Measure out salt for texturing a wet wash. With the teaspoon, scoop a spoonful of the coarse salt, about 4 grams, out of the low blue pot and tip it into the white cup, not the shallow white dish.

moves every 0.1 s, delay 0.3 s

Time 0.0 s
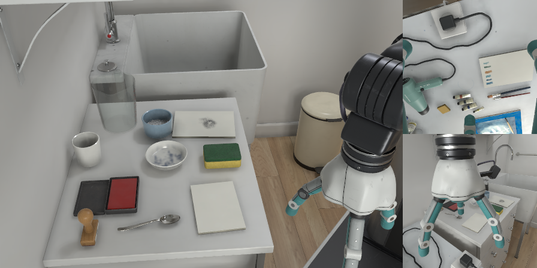C537 R548619344500600500574500433142t500418647i571541647m429541647e566558361

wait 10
R497500502499504500500t500504500i497498500m503498500
R494500504499508501500t500507500i494497500m506497500
R490500507498513502500t500510500i492495500m508495500
R488500509498516502500t500510500i491495500m509495500
R487500510497518502500t500508500i491495500m509495500
R486500510497519502500t500506500i491495500m509495500
R486499510497519502500t500505500i491495500m509495500
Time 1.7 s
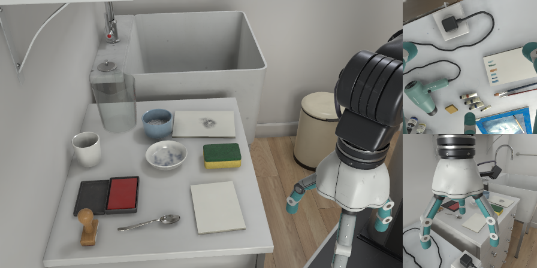C537 R545619346498600499567500425133t500426647i565537647m435537647e565558363

R486499510497519502500t500506500i491495500m509495500
R487499509497518502500t500507500i491495500m509495500
R487499509496518502500t500507500i491494500m509494500
R486499510496518502500t500508500i490494500m510494500
R486499510496519502500t500508499i490494496m510494496
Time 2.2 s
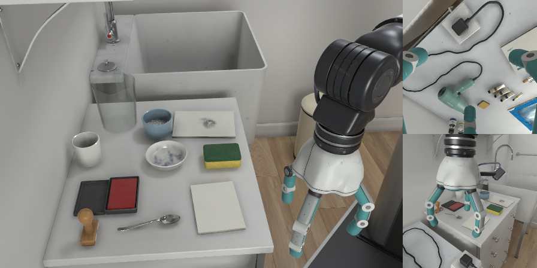C537 R538619351494600494538497408104t500437647i551529647m449529647e561558370

R486499510496519502500t500508500i490494492m510494492
R487499510496518501500t500508500i491495489m509495489
R487499510496518501500t500509498i491495490m509495490
R486499510496518501500t500510493i491495493m509495493
R486498509496518501500t500510490i491495497m509495497
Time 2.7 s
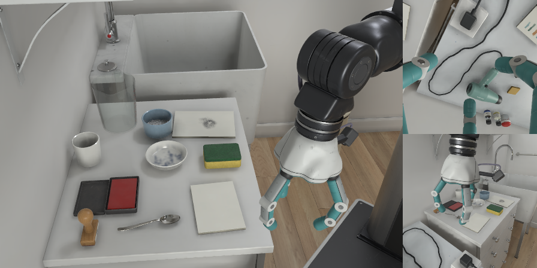C537 R531618356488599491505491401072t500449647i535520643m465520643e559558376

R486498509495518501500t500510489i492495499m508495499
R487498510495518501500t500510492i495497499m505497499
R487499510495518501500t500509496i496498500m504498500
R487499509495518501500t500507499i498499500m502499500
R486498510495518501500t500505500
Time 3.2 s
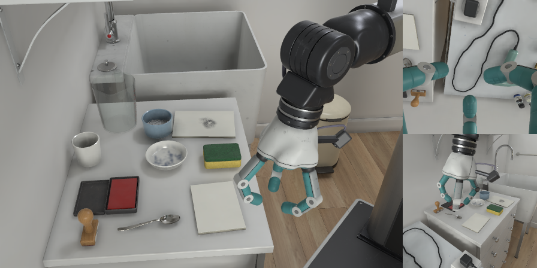C537 R524618361483598488473483405040t500465637i522512633m478512633e555557382

R486498510494518501500t500505500
R486497510494518501500t500502499i499499499m501499499
R486498509494518501500t500503499i496498498m504498498
R487498509494518500500t500502500i499500500m501500500
R487498510494518500500t500502500i498499499m502499499
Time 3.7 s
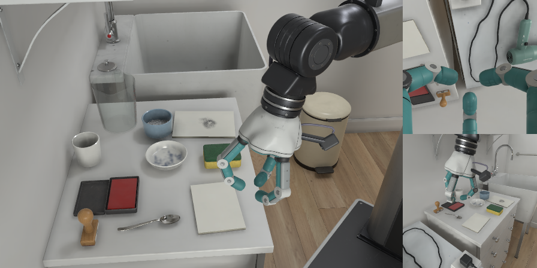C537 R516617366477596485444474421028t500477633i518510633m482510633e553558388

R486497510494518501500i502501501m498501501
R486497510494518501500
R487497509493518500500
R487497510493517500500
R486497510493517500500
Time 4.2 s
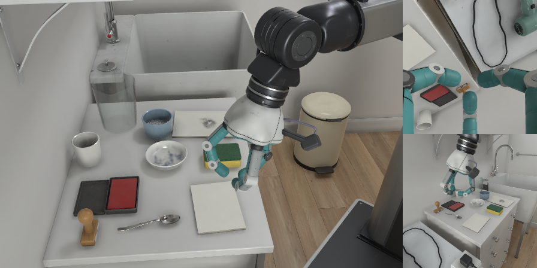C537 R509616371470594483423466447022t500480632i516509632m484509632e550558393

R486497509493517500500
R486497509493517500500
R487496510493517501500
R487496510492518501500
R486496510492518500500
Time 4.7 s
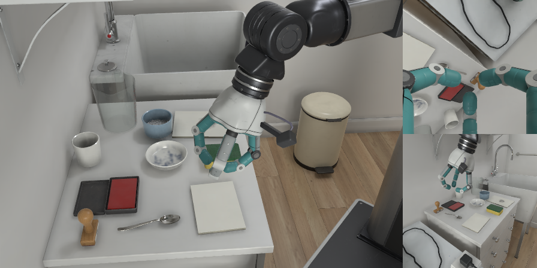C537 R503614376465592482411461475025t500480632i518510633m482510633e546558398

R486497509492517500500
R486496509492516500500
R487496510491517500500
R486496510491517500500
R486496509491517500500
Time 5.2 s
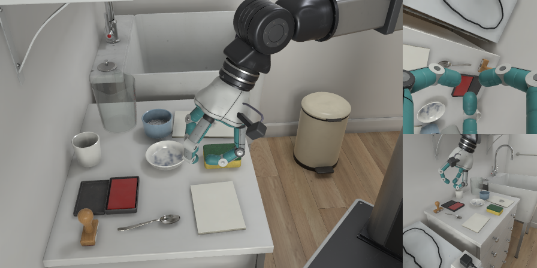C537 R495612381458589481409460510025t500480632i518510633m482510633e544558402

R486496509491516500500
R486496510491516501500
R487496510491516501500
R487496509491516500500
R486496509491516500500
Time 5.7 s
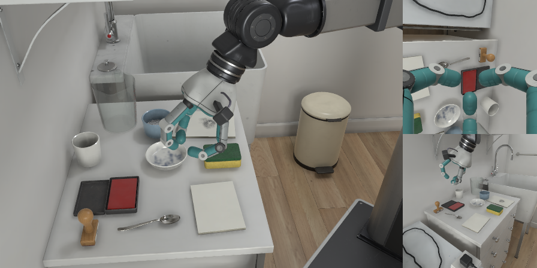C537 R488610386452586480417464543025t500480632i518510633m482510633e540558406

R486495510490517501500
R486495510490516501500
R487495510490516500500
R486495509490516500500
R486495510489516501500
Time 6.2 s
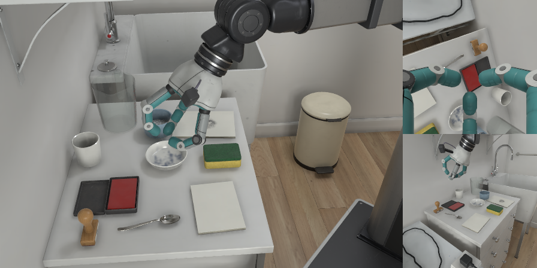C537 R480608392445582481436474573025t500480632i518510633m482510633e537558410

R486495510489515501500
R487496510489515501500
R487495508490514500500
R489495507491512500500
R491497506494509501500
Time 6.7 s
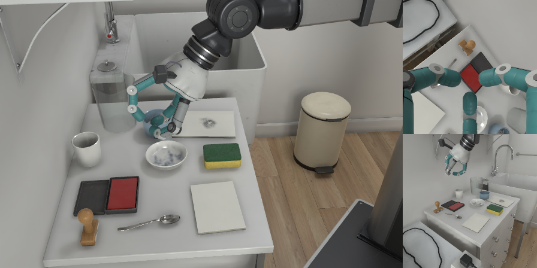C537 R473606397439577482460490591025t500480632i518510633m482510633e534558414

R495498504496506501500
R498499502
R499499501499501500500
hold
hold
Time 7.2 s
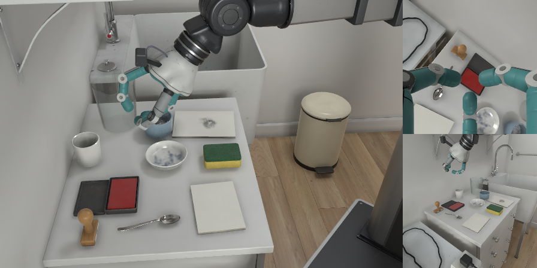C537 R467604401435574484479503598025t500480632i518510633m482510633e531558416

hold
R501503500
R501508499e500508499
R500515499e500515499
R499521500e499520500
R500526501e498523500
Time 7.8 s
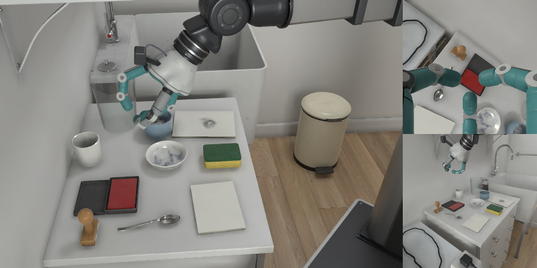C537 R467604401435574484480504598025t500480632i518510633m482510633e531558416

R500530500e496523499
R500529500e497523499
R500528500e498523499
R500527500e499523500
R500526500e500523500
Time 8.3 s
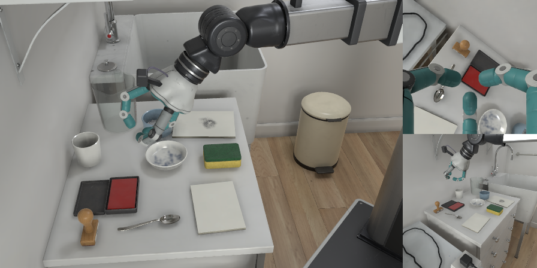C537 R467615401436575484480504598025t500480632i518510633m482510633e531568416

R500527500e499523500
R500526500e500523500
R500527500e499523500
R500526500e499523500
R500527500e499523500
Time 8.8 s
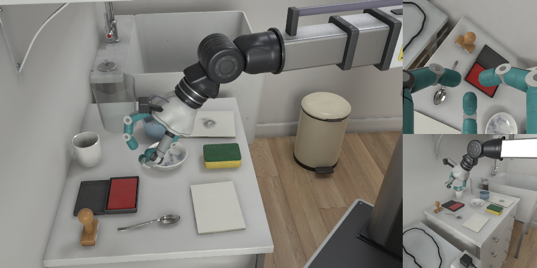C537 R467627401436576484480504598025t500480632i518510633m482510633e531581416

R500526500e500523500
R500526500e500523500
R500523500e501523500
R500519500e503521500
R500512500e502513500
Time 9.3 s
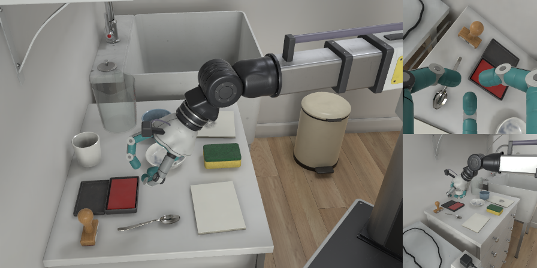C537 R467640401436575484480504598025t500480632i518510633m482510633e530593416

hold
hold
R499504499501500496500
R497510498502500492500
R494516498503500487500
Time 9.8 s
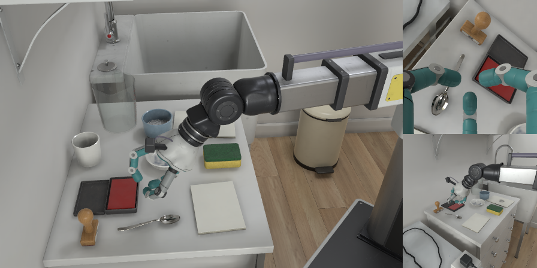C537 R467648401435574484480504598025t500480632i518510633m482510633e531602416

R493519498504500484500
R492519497505500483500
R492517496505500482500
R492515497504501482500
R492513497504501482500
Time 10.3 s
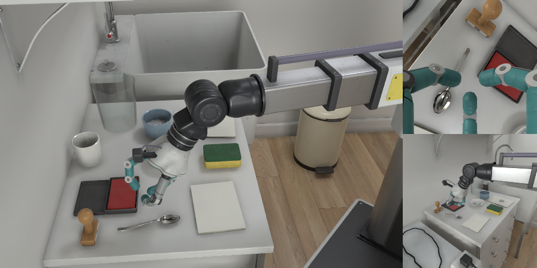C537 R466654400448584487480503598025t500480632i518510633m482510633e522602414

R492511497505500483500
R492508497505500483500
R493506497504500484500
R493503498503500485500
R495502498503500489500
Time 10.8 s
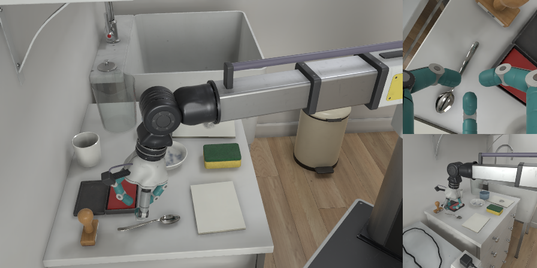C537 R462662399477597494482501598025t500480632i518510633m482510633e501602408

R497500499502500493500
hold
hold
hold
R499500500
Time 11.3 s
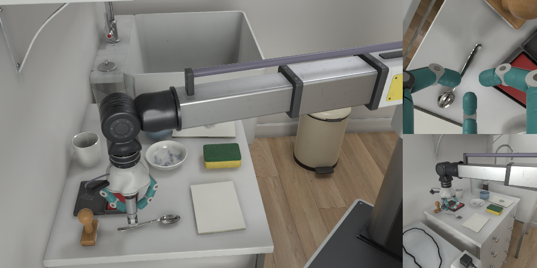C537 R460663398499600500482500598025t500480632i518510633m482510633e485602403

hold
R500503500
R500509500e500509499
R500518500e499517499
R500524500e499522499
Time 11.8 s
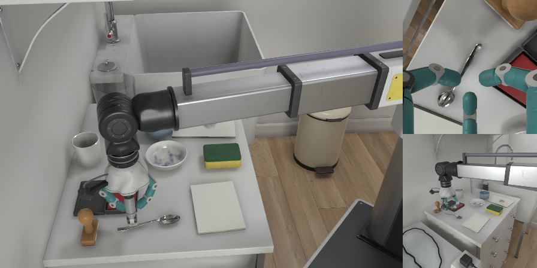C537 R460663398500600500482500598025t500480632i518510633m482510633e484602403

R500525500e499524499
R500520500e499520499
R500512500e499512499
hold
hold
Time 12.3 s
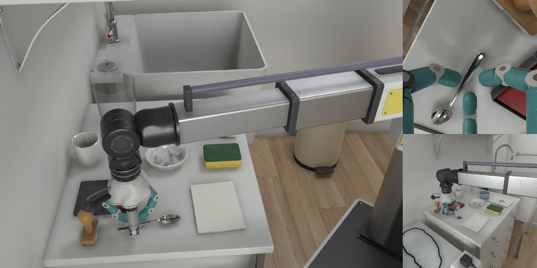C537 R460673398500600500482500598025t500480632i518510633m482510633e484611403

Rt500500501
Rt500503501i497499501m502499501
Rt500504501i496498501m503498501
Rt500504501m504498501
Rt500504500i496498500m504498500
Rt500504500i496498500m504498500
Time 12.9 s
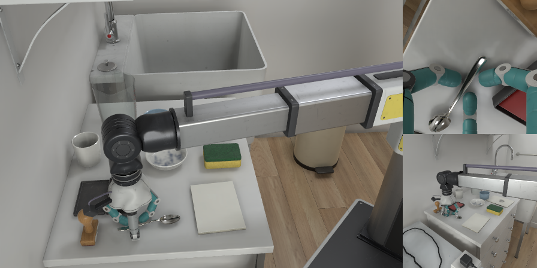C537 R460675398500600500482500598024t500480632i518510632m483510632e484614403

Ri496498500m504498500
Rt500498501i497498501m503498501
Ri497497501m499500501
Ri496497500
hold
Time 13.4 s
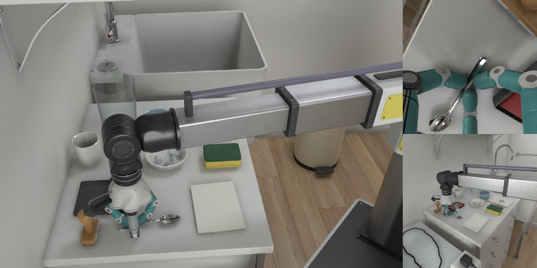C537 R460675398500600500482500598011t500487632i511507632m488507632e484614403

Ri496497501
hold
Ri496497501
Rt500501500i499499499m502499500
Rt500504498i497497497m504498497
hold
Rm503498498
hold
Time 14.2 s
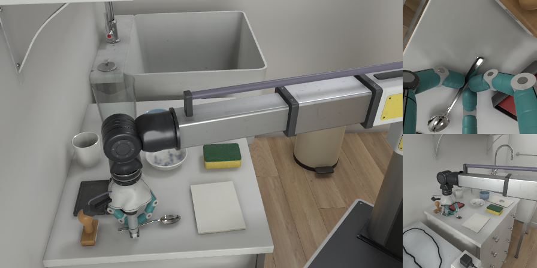C537 R460675398499600500482500598008t500484632i505504632m489506632e484614403

hold
R500499500
R500495500e499495499
R500487500e499487499
R500479500e499480499
R500473500e499477499
R500469500e499477499
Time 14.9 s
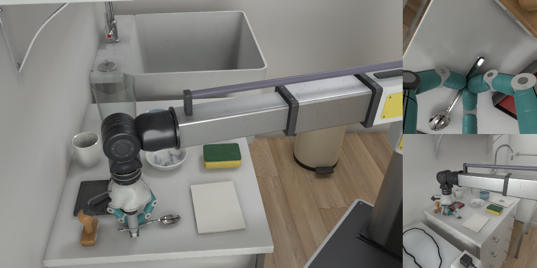C537 R460674398500600500482500598004t500486631i505504631m491505630e484613403

R500470500e499477499
R500471500e499477499
R500472500e499477499
R500477500e499477499
R500485500e499485499
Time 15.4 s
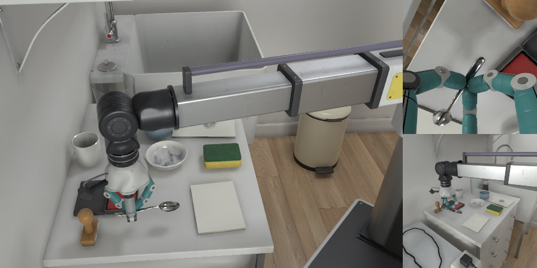C537 R460661398500600500482500598004t500486632i505504631m491505631e484601403

hold
hold
hold
hold
R500500499501497499500t500503499i497497498m502499499
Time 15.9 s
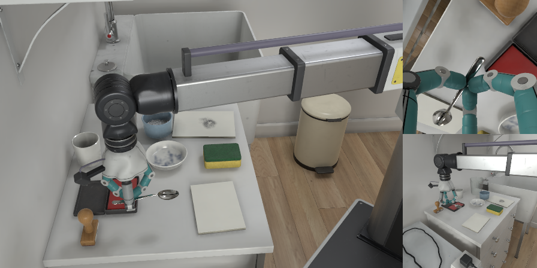C537 R460654398500600500482500598004t500486632i505504631m491505631e484592403

R500500498502492499500
R501500498503486499500m503499499
R502499498503483499500
R503499498503481498500
R503500498503481498500m503498498
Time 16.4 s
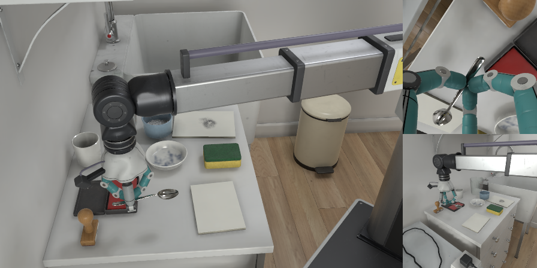C537 R460654397501600502474499597004t500486632i505504632m491505631e484592402

R505500498503481498500
R506499499503481498500
R507499500503481497500
R507499502503481497500
R508499503503481496500
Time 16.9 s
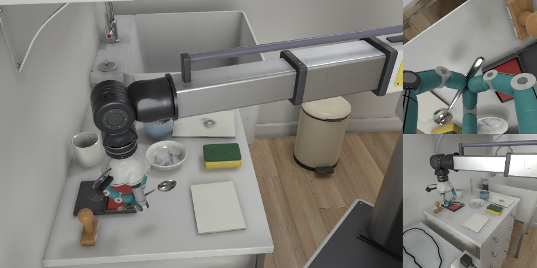C537 R461654397502600507446495584004t500486632i505504632m491505631e484592398

R510499503503481496500
R510499503502481496500
R511499505502481496500
R511498506502481495500
R512498507503482495500
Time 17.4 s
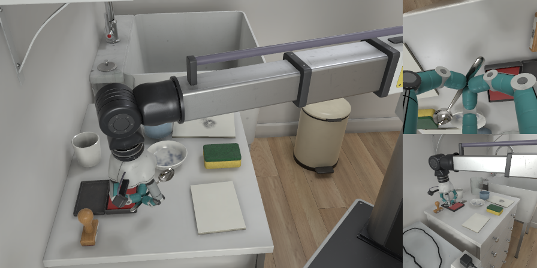C537 R466653398505599514418496558004t500486632i505504632m491505631e487592396

R513498508503482495500
R513499509502481495500
R513499510502481494500
R513498512502482494500
R513498513502482494500
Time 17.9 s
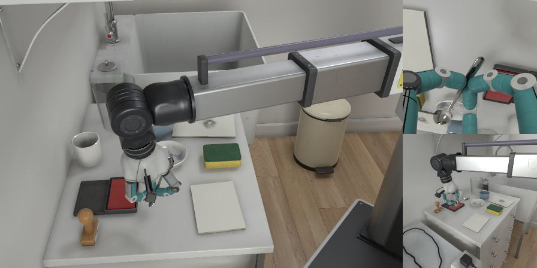C537 R473652402508598520404502527004t500486632i505504632m491505631e491592396

R513498514501482494500
R513498515501482493500
R514498517501482493500
R513497518501482493500
R513497519501482493500
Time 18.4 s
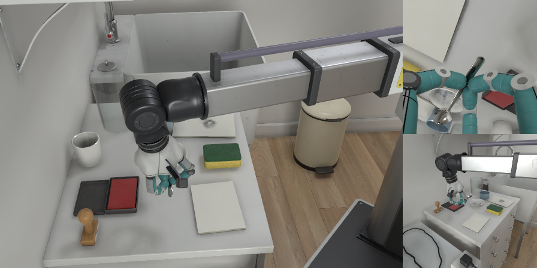C537 R480652408510596525401512494004t500486632i505504632m491505631e497592399

R512497519501482492500
R512498520501482492500
R511498521501482492500
R511497522501483492500
R510497523500483491500
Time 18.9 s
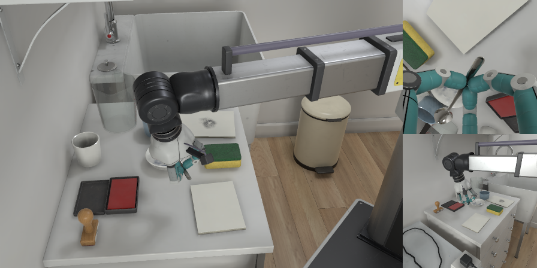C537 R487650418514594531411526462004t500486632i505504632m492505631e502592404

R509497524500483491500
R508497525500483491500
R507496525500483491500
R506496526500483490500
R505496526499483490500
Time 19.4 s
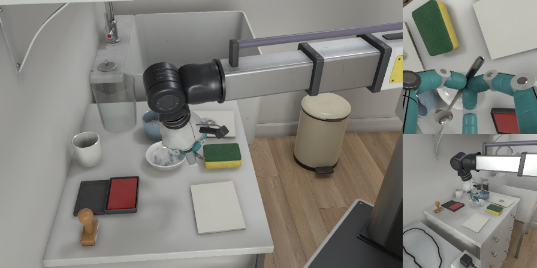C537 R492649430518592536432538437004t500486632i505504632m492505631e505592412

R504497527499483490500
R503496527499483490500
R502496527499483490500
R500496528499484490500
R499496528498484489500
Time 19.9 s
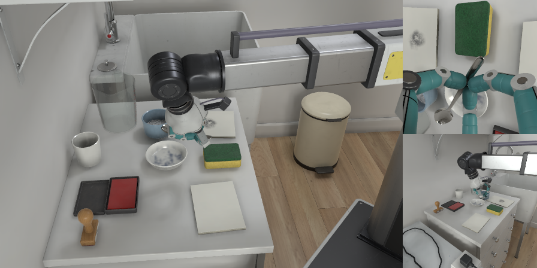C537 R495647444522589540462546420004t500486632i505504632m492505631e506592422

R498496528498484489500
R496496528498484489500
R495496528498484489500
R494496528498485489500
R493495527498485488500
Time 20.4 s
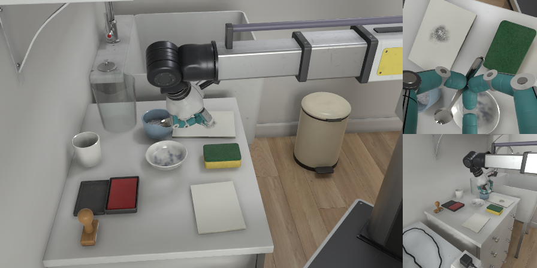C537 R495645459527586544497547412004t500486632i505504632m492505631e504592432

R491495527497485488500
R490496527497485488500
R490496528497485488500
R489495527497485488500
R487495526496485488500
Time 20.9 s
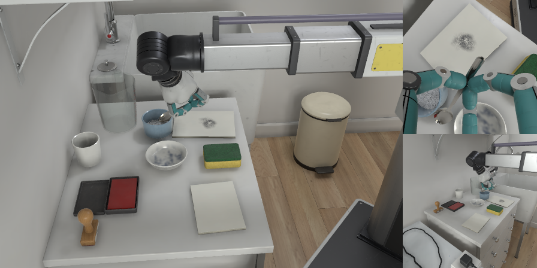C537 R492643472531582548527540413004t500486632i505504632m492505631e498592443

R486495526496485488500
R485495526496486487500
R484495525496486487500
R484496522496487488500
R486496520496489490500
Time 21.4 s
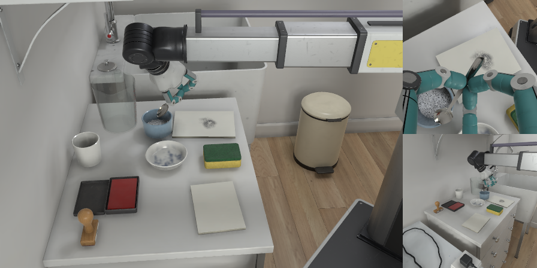C537 R486640488536578551560523423004t500486632i505504632m492505631e489592453

R490497514497492493500
R493498509498495495500
hold
R499499502500499499500
hold
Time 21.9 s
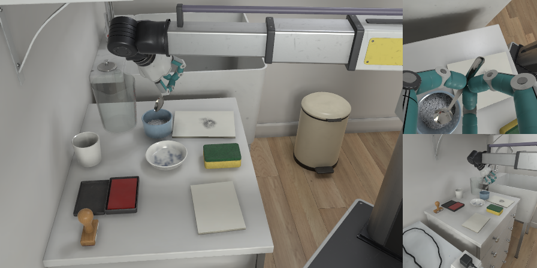C537 R479639498540575553576505435004t500486632i505504632m492505631e479592462

hold
R500501499
R500505499e500505500
R500513500e500513500
R500521500e501520501
R500527500e501523502
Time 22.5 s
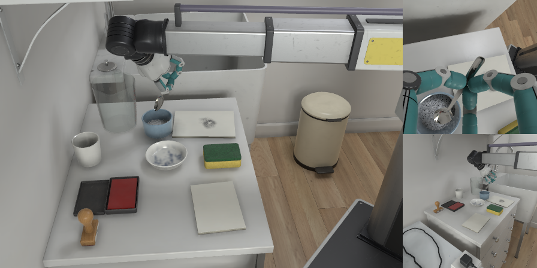C537 R479638498540574553577504436004t500486632i505504632m492505631e478592463

R500528500e502523502
R500527500e501523502
R500522500e500523499
R500514500e499516499
hold
